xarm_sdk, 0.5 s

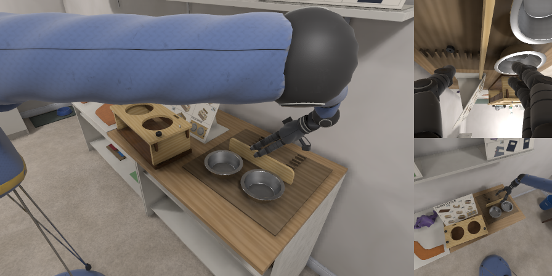R 818 -547 142, 8 67 -74, -99 16 4, 100, tips 0 -62 184, 15 62 184, -15 59 184. Base. Camera 55 -794 685, 68 48 -56, 57 -82 0
arm.set_servo_cartesian([817.6, -546.8, 141.7, 176.8, 42.2, -101.6])
arm.set_gripper_position(559)
arm.move_thumb(0.0, -62.1, 183.5)
arm.move_index(15.2, 61.6, 184.3)
arm.move_middle(-15.2, 59.5, 183.7)
base.move(0.0, 0.0, 0.0)

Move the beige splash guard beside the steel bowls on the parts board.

arm.set_servo_cartesian([817.6, -546.8, 141.6, 176.8, 42.2, -101.6])
arm.set_gripper_position(850)
arm.move_thumb(0.0, -91.8, 176.5)
arm.move_index(15.2, 90.8, 178.3)
arm.move_middle(-15.2, 90.3, 178.0)
base.move(0.1, 0.0, 0.0)
